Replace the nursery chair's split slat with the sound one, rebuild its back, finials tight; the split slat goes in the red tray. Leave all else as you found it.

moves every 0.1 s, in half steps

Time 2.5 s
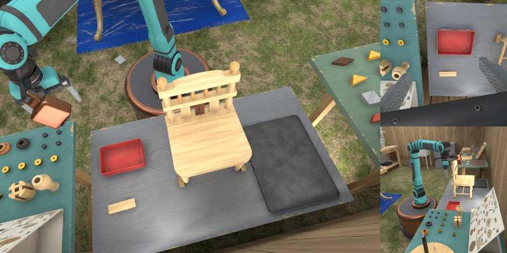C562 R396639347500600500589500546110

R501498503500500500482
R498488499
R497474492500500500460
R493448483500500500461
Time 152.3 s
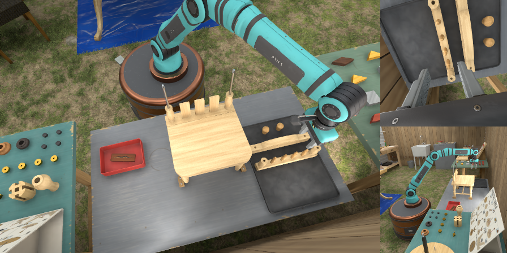C562 R594687334500600500479500598046

R500618502
R500596502
R498568502
R498536502
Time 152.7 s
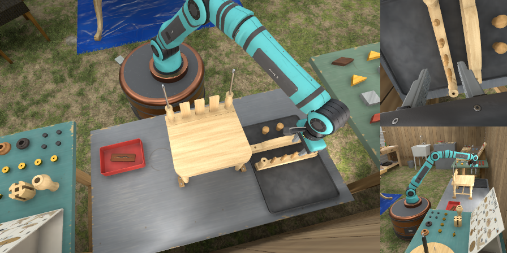C562 R594704335500600500479500598046

hold
hold
hold
R500514502500498500500
R500538502500496500496
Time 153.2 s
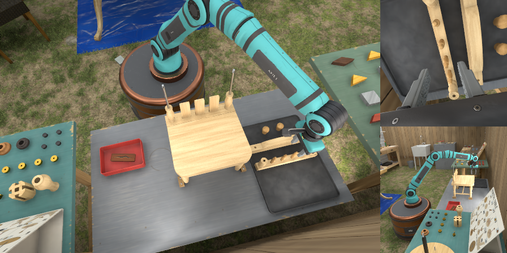C562 R594705334500600500478500598046

R500572502
R498594501
R498608501
R498612501
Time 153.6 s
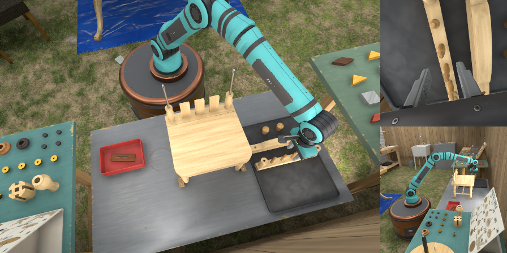C562 R594720334500600500477500597042

R500602502
R500584502
R500560502
R498542501
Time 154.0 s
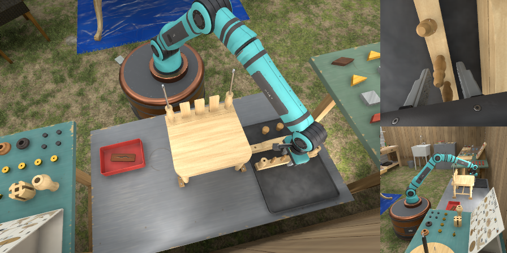C562 R594737334500600500477500597042

R498522501
hold
hold
hold
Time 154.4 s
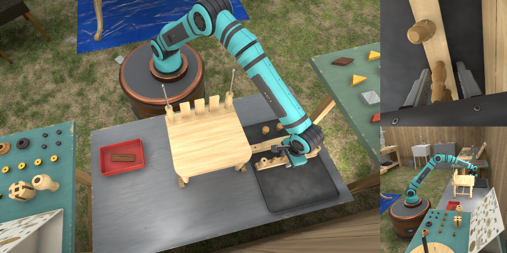C562 R594740334500600500477500597042

R500496502500502500493
R500496502500502500490
hold
hold
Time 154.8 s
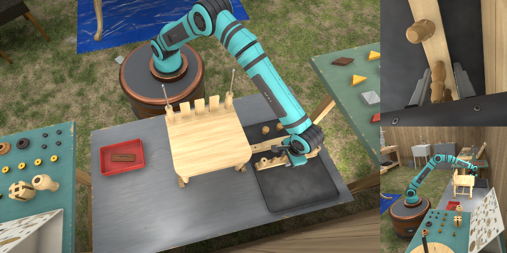C562 R594740334500600500478500598032

R500496502500500500497
hold
R500496502500500500496
hold
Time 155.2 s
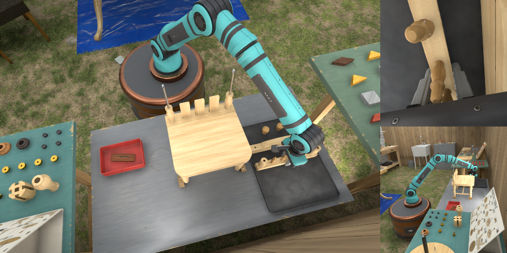C562 R594740334500600500478500598027

R498496502500500500490
R498496502500500500490
R498496502500500500490
hold
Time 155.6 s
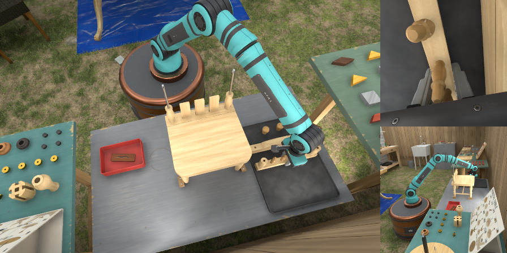C562 R594740334500600500478500598027

hold
hold
hold
R500484502
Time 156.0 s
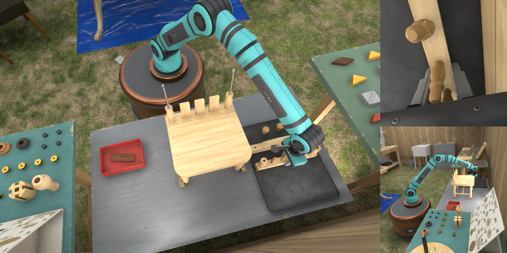C562 R594740334500600500478500598027

R500468502
R500442502
R500420502
R500394502
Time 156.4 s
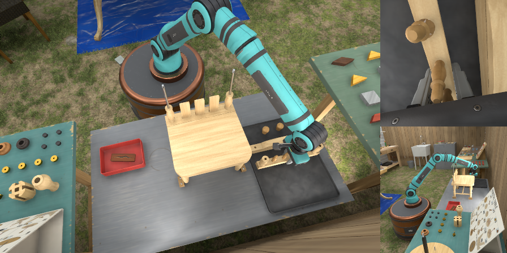C562 R594733335500600500478500598027

R500374502
R498360502
R498356502
R498358500
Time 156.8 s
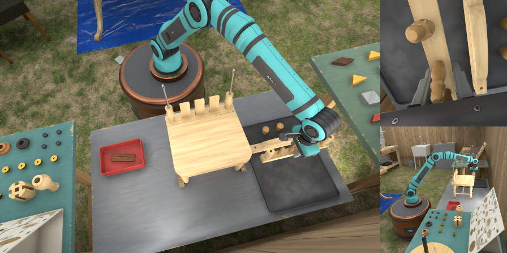C562 R594711334500600500478500598027

R500356502
R500354502
R500356502
R498356502
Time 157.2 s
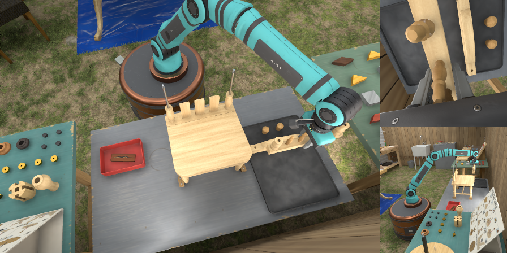C562 R594686334500600500478500598027

R493358505
R482358508
R468360513
R450366520
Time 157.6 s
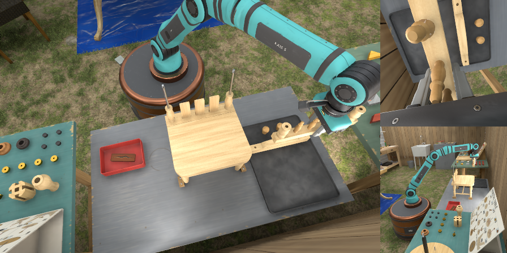C562 R592663335500600500478500598027

R435376526
R416390534
R403404539
R389418544
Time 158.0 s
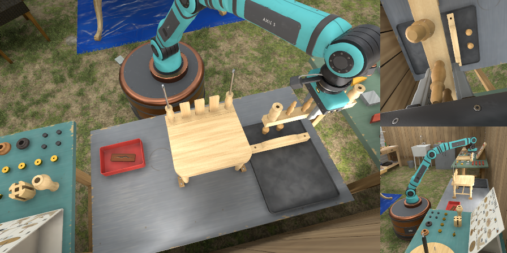C562 R579644340500600500478500598027

R382430547
R378442548
R376450549
R373460550
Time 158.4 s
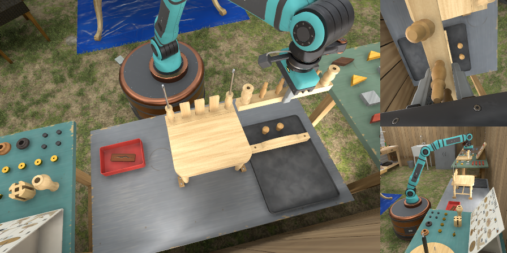C562 R559633348500600500478500597027

R369470551
R367480551
R368486553500500500500
R368492553
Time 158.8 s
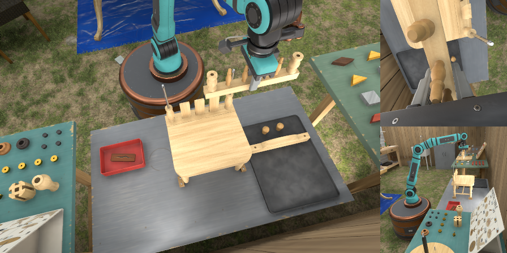C562 R537630356500600500478500597027

R368494553
R372498551
R379502548
R397510540
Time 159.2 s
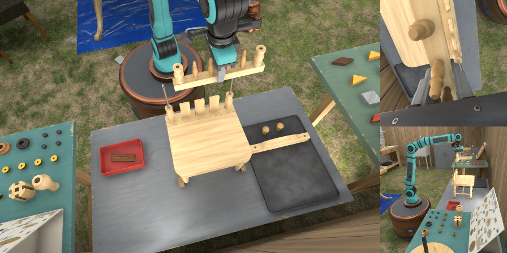C562 R515630365501600500478500597027

R415514534
R443520523
R466522514
R484516506
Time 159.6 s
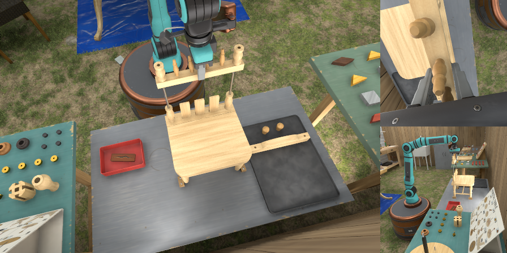C562 R503634369500600500478500597027

hold
hold
hold
hold
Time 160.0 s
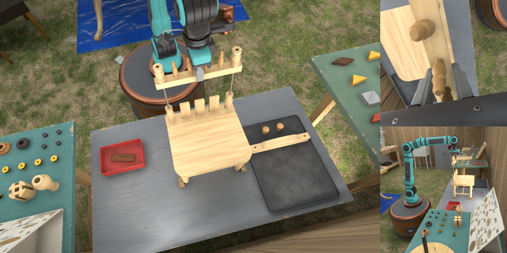C562 R502635369500600500478500597027

hold
hold
R499500504
R499506504
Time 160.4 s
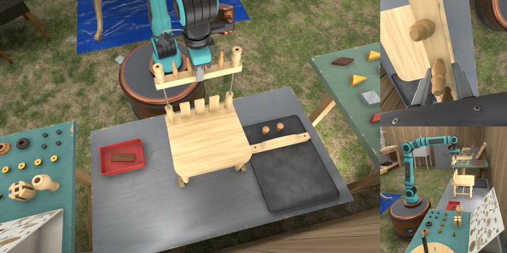C562 R502635369500600500478500597027

R499510504
R498510501
R498510501
R498510501
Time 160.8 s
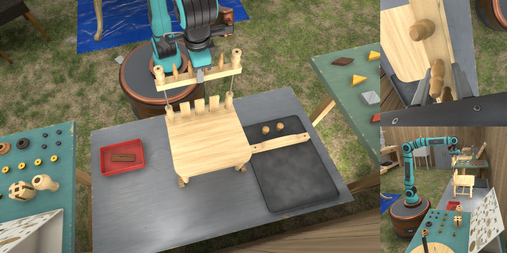C562 R502637369500600500478500597027

R500510502
R499510504
R498496501
hold
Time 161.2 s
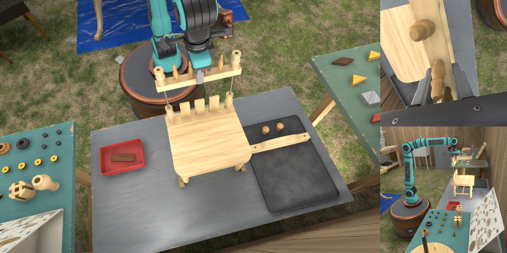C562 R502638369500600500478500597027

R500496502
hold
hold
hold
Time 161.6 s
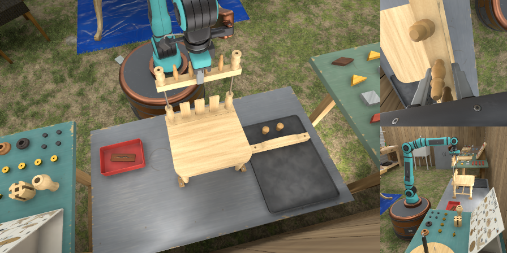C562 R502638369500600500478500598027

hold
R497500503
R497506503
R497510503
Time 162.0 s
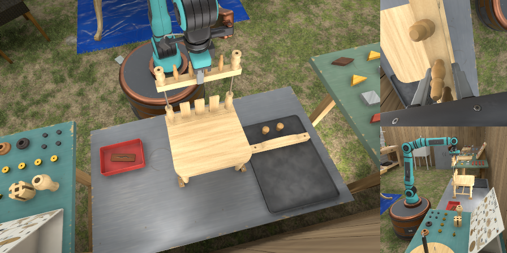C562 R502638369500600500478500597027

R500494502
hold
hold
hold
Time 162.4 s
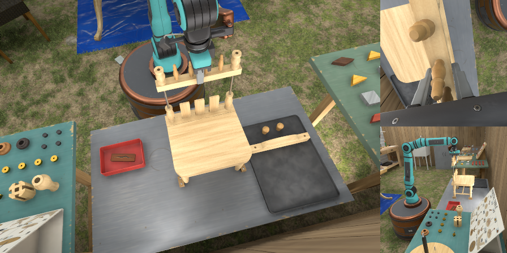C562 R502638369500600500478500598027

hold
hold
R498498501
R498500501
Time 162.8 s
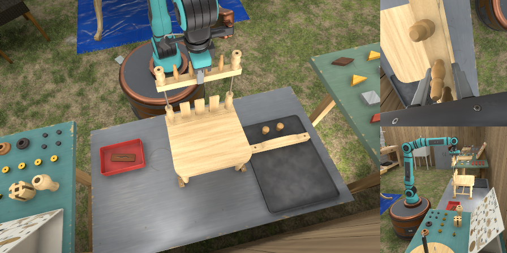C562 R502638369500600500478500598027

R500500502
R499498504
R499498506
R498498508
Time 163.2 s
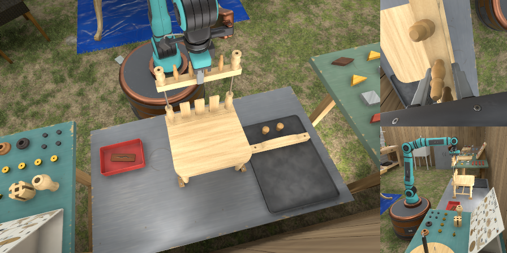C562 R502638369500600500478500598027

R496498507
R495496505
R493496503
hold
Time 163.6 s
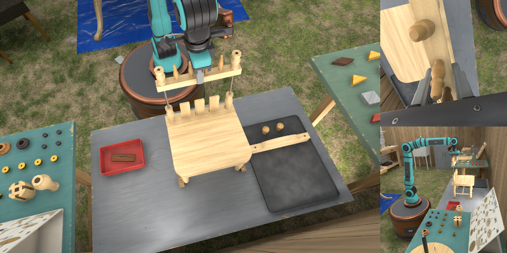C562 R502639370500600500478501598027

R494496501
R496496499
R498496500
R500496500500498500500
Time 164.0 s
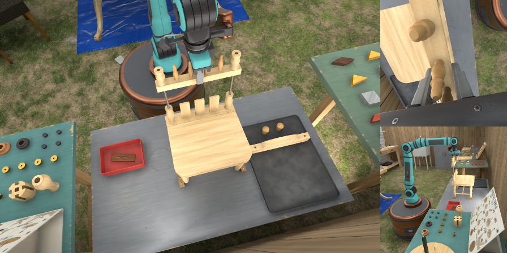C562 R502639370500600500478500598027

hold
R497496503
hold
hold
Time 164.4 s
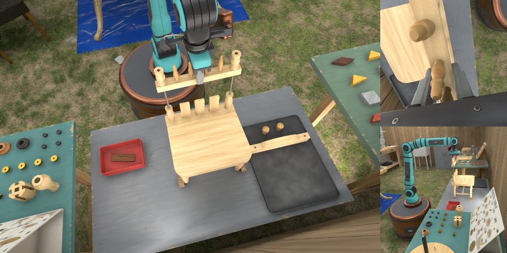C562 R502639370500600500477500597027

R497498503
R497502503500500500500
R497506503
R497510503
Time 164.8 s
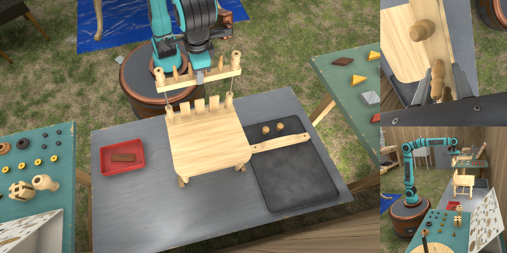C562 R502639370501600500478500598027

R498510501
R498510501
R498512501
R498494501
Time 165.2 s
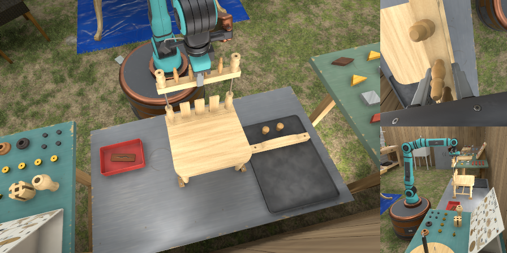C562 R502642370500600500477500597027

hold
hold
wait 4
R499496504
hold
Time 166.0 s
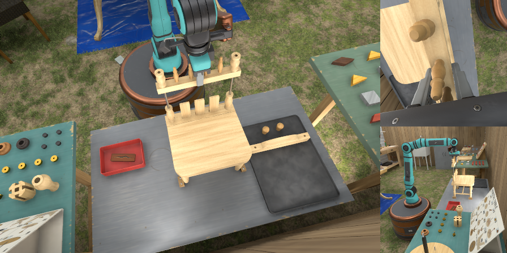C562 R502641370501600500477500597027

R499502504
R499506504
R500510502
R498510501
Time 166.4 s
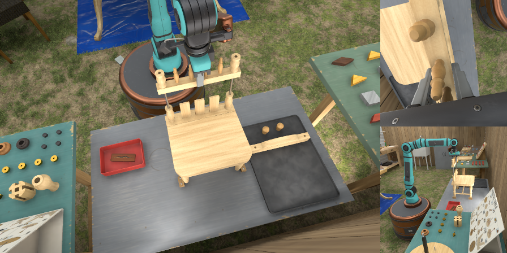C562 R502642370500600500478500597027

R498510501
R497510503
R499510504
R499510504
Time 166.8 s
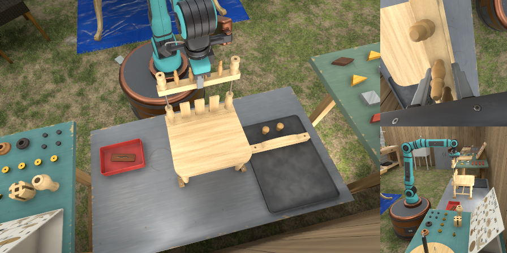C562 R502644370500600500478500597027

R500510502
R498510501
R498510501
R497510503
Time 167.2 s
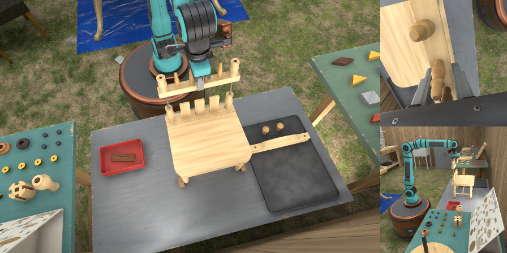C562 R502647370500600500477500597027

R499510504
R499508504
hold
R498500501
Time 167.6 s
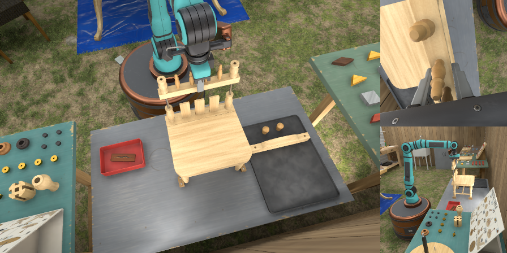C562 R502649370500600500478500597027

hold
hold
hold
R499508504
R499522504
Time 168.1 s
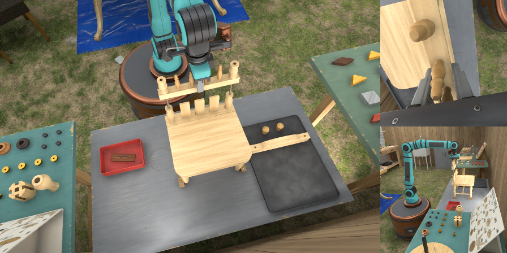C562 R502649370500600500477500597027

R499540504
R498550501
R498556501
R497556503
